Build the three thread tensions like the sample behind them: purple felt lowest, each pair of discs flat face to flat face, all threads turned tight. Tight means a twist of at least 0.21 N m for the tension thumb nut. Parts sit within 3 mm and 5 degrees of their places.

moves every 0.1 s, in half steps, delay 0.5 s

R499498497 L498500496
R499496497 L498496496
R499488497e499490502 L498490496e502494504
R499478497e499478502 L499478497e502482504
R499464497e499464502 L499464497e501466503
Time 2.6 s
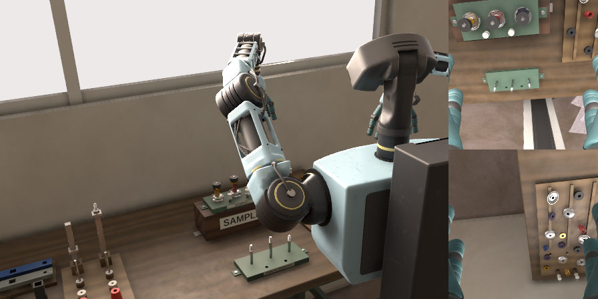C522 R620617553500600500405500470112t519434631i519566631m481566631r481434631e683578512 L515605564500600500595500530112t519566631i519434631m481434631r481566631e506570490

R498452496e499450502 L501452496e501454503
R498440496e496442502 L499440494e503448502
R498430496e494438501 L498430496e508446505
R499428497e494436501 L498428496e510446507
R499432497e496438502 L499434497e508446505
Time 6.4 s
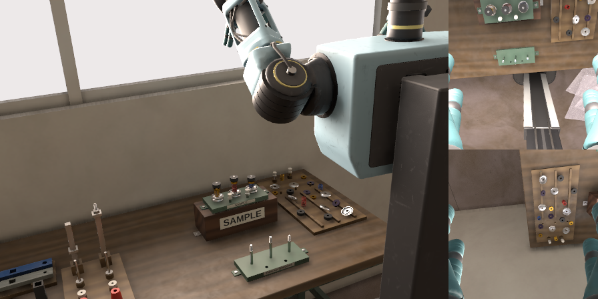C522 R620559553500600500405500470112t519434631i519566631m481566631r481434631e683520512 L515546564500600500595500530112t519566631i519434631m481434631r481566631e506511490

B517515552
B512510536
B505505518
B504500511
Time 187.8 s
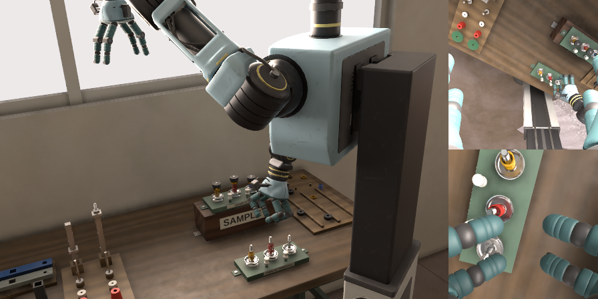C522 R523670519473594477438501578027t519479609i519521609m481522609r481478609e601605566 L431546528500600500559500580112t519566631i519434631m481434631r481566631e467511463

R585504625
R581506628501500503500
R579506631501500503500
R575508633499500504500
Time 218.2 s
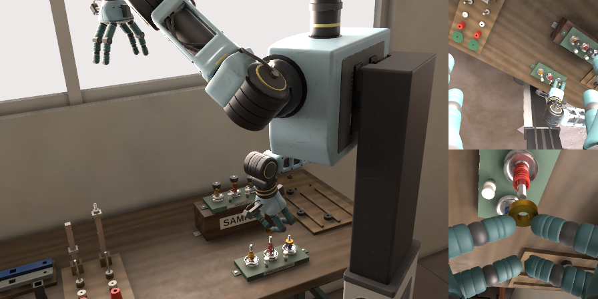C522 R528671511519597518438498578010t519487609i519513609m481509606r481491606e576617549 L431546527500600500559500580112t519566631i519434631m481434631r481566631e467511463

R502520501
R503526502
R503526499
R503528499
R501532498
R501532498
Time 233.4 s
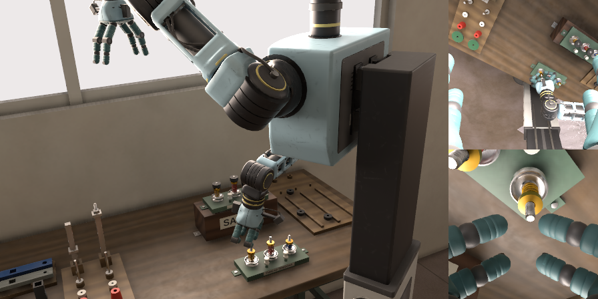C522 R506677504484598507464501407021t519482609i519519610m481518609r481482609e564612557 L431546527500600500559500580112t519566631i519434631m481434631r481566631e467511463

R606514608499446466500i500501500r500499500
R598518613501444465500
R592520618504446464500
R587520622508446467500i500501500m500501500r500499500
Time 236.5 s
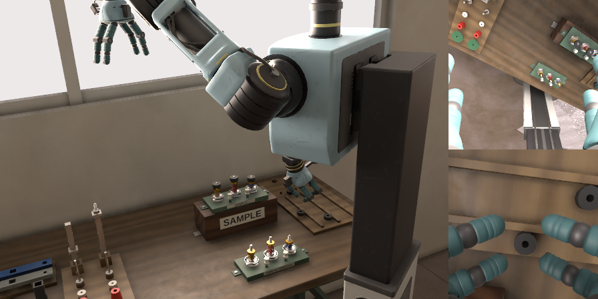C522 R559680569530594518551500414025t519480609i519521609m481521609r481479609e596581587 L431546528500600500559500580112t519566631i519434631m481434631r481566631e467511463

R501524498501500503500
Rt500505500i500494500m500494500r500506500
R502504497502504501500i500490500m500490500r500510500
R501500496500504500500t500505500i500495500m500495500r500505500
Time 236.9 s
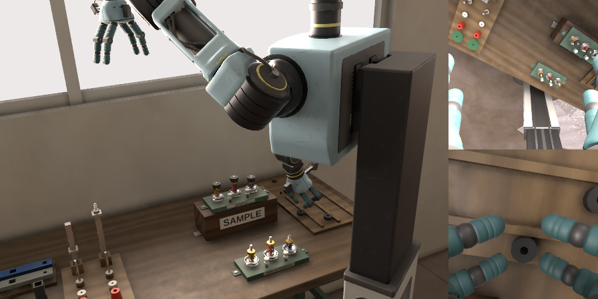C522 R559687569529594519555499416025t519480609i519521609m481521609r481479609e594584586 L431546528500600500559500580112t519566631i519434631m481434631r481566631e467511463

R499500497500504500500t500505500i500495500m500495500r500505500
R499500497500504500500t500505500i500497500m500500499r500500499
R501500498500504500500t500500499i500498499m500497498r500503498
R501498498500504500500t500500499i500497498m500495497r500505497
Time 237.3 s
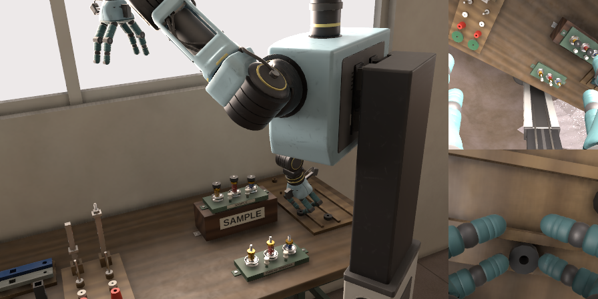C522 R560691569529594519555500416020t519482609i519518609m481519609r481482609e592587585 L431546528500600500559500580112t519566631i519434631m481434631r481566631e467511463

R501490498500504500500t500501497i500495496m500492495r500508495
R502476497t500502498
R502458497i500497498
R501442498
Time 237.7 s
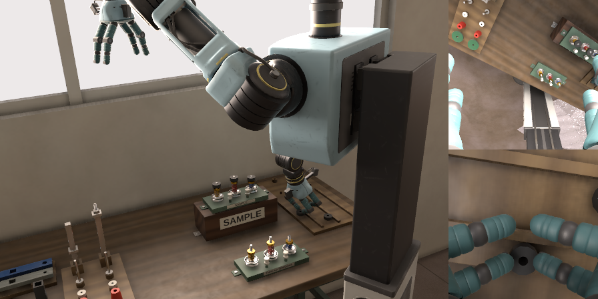C522 R560691569529594518553500415008t519488609i519512609m481516610r481484610e592587585 L431546528500600500559500580112t519566631i519434631m481434631r481566631e467511463

R501442498
R499452497
R499470497
R501484498
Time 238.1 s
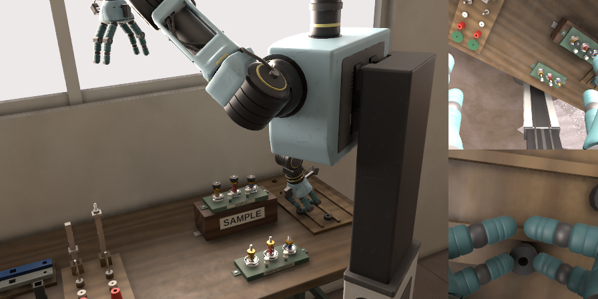C522 R560690569529594517552500414003t519488606i519508606m481516609r481484609e593586585 L431546528500600500559500580112t519566631i519434631m481434631r481566631e467511463

hold
hold
hold
hold
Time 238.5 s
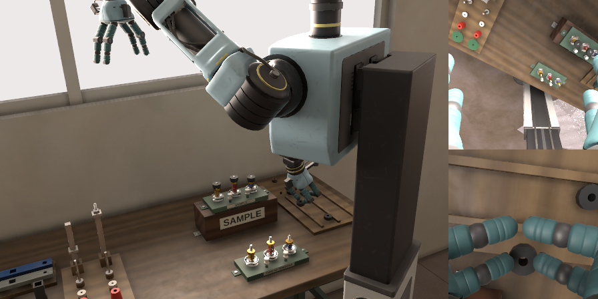C522 R560682569529594518552500414002t519489606i519507605m481516609r481484609e596582586 L431546528500600500559500580112t519566631i519434631m481434631r481566631e467511463

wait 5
R498488489
R493478474
R485470447500502500500
R476468420501504498500
R468470395501508498500
R465474379501510498500e434550483
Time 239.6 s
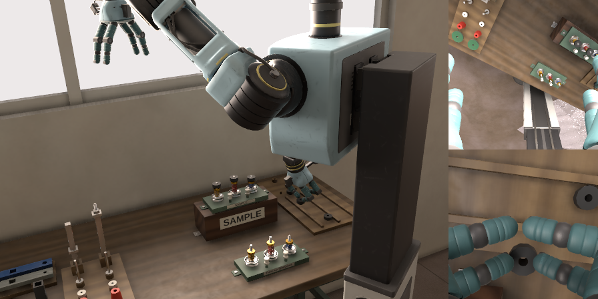C522 R560680569529594517551500414002t519489606i519507605m481516609r481484609e597581587 L431546528500600500559500580112t519566631i519434631m481434631r481566631e467511463

R461476369501510498500
R460478364501512498500
R460480364501512498500
R460482364501512498500
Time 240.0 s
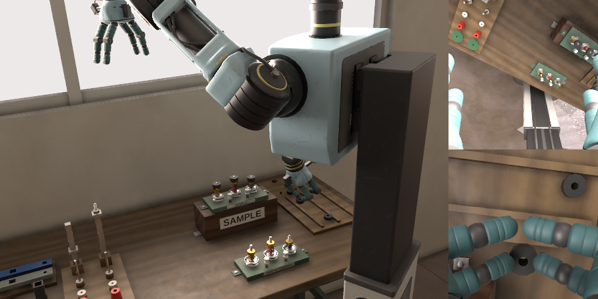C522 R558677563529594517551500414002t519489606i519507605m481516609r481484609e595583586 L431546528500600500559500580112t519566631i519434631m481434631r481566631e467511463

R463486370501510498500
R467490383499508497500
R474498409
R482506436
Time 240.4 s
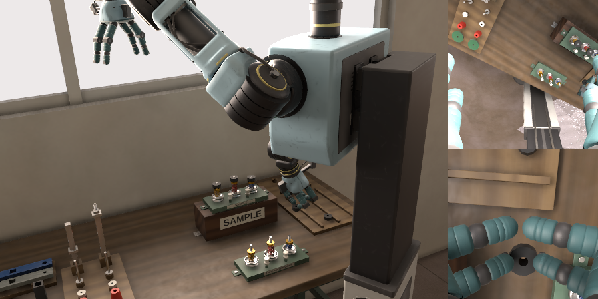C522 R552673544531594517546500411002t519489606i519507605m481516609r481484609e585591583 L431546528500600500559500580112t519566631i519434631m481434631r481566631e467511463

R490508465499502502500
hold
R500502493
hold
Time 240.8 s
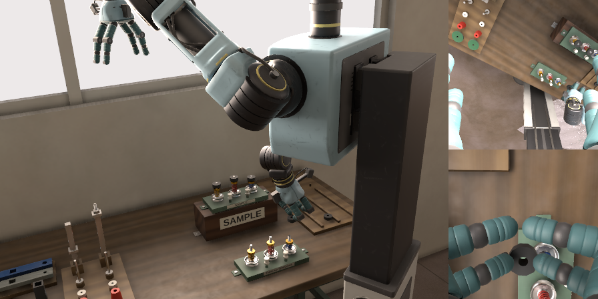C522 R546671524533593516541501409002t519489606i519507605m481516609r481484609e572601574 L431546528500600500559500580112t519566631i519434631m481434631r481566631e467511463

hold
hold
hold
hold
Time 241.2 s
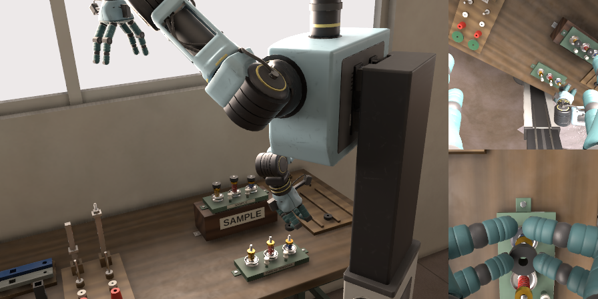C522 R543672516534593515540500408002t519489606i519507605m481516609r481484609e568605569 L431546527500600500559500580112t519566631i519434631m481434631r481566631e467511463

R502500501
hold
hold
R503500499
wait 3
R501502498
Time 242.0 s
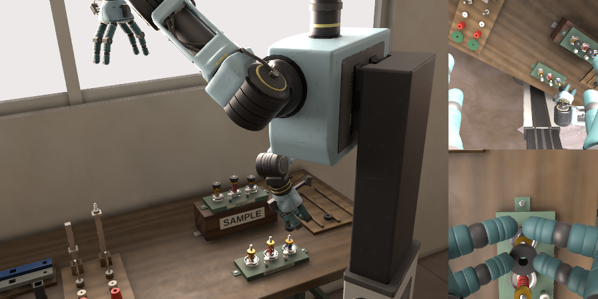C522 R544672516533593514540500408002t519489606i519507605m481516609r481484609e568605569 L431546528500600500559500580112t519566631i519434631m481434631r481566631e467511463

R500510500
R500520500
R500526500
R501526498
R501526498
R503526499
R503520499t500498501i500503501m500495497r500505497
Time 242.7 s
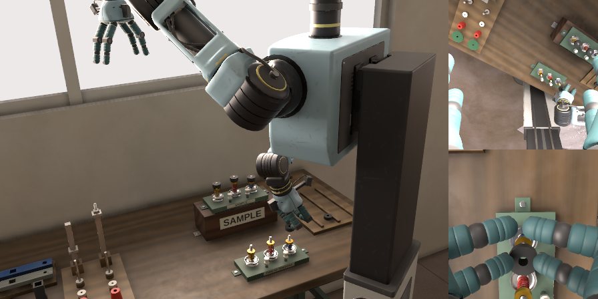C522 R544672516533593514540500408002t519489606i519507605m481516609r481484609e568605569 L431546528500600500559500580112t519566631i519434631m481434631r481566631e467511463

Rt500493502i500509503m500501499r500499499
R501504498500500500500t500491503i500513504m500505500r500495500
Rt500492502m500506500r500494500
Rm500505500
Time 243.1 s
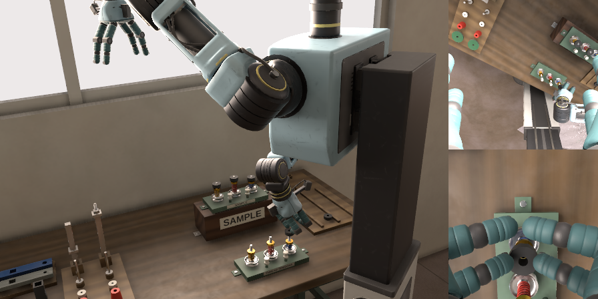C522 R543676516534593514540500408002t519489606i519507605m481516609r481484609e568606568 L431546528500600500559500580112t519566631i519434631m481434631r481566631e467511463

Rm500502500r500498500
Ri500502500
hold
hold
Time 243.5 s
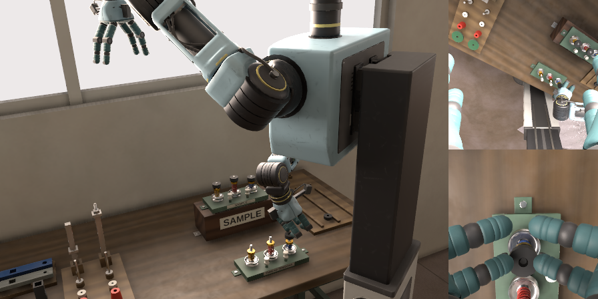C522 R544679516534593514540500408014t519483608i519514608m481517609r481484609e568607567 L431546528500600500559500580112t519566631i519434631m481434631r481566631e467511463

R509490508
R518484519
R539480542
R558484565
R575490586
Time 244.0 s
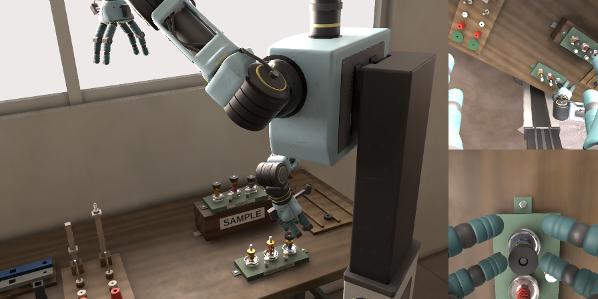C522 R544679516534593514540500408026t519479609i519521609m481521609r481479609e568607567 L431546528500600500559500580112t519566631i519434631m481434631r481566631e467511463

R585496599
R591500605499500502500
R594502608
R596504609501500503500
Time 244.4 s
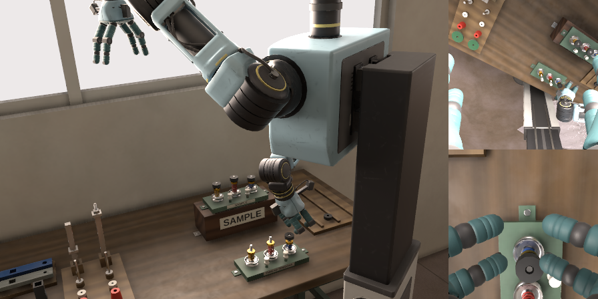C522 R547677520534593514540500408026t519479609i519521609m481521609r481479609e570605570 L431546527500600500559500580112t519566631i519434631m481434631r481566631e467511463

R596506606
R592508601
R581512592
R564514571
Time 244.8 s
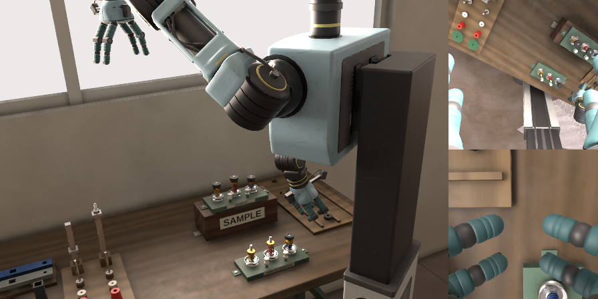C522 R560676535533593514540500408026t519479609i519521609m481521609r481479609e584596579 L431546528500600500559500580112t519566631i519434631m481434631r481566631e467511463

R543516547500498500500
R524512525
hold
hold
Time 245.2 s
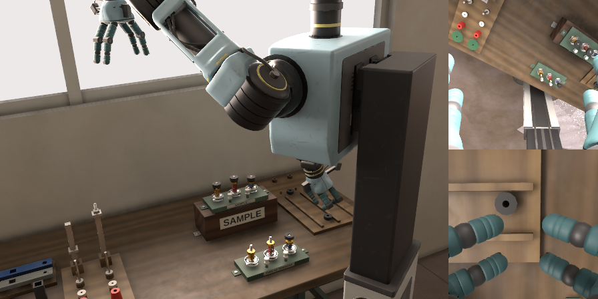C522 R574678551532594514539500408026t519479609i519521609m481521609r481479609e601583585 L431546528500600500559500580112t519566631i519434631m481434631r481566631e467511463

hold
hold
hold
hold
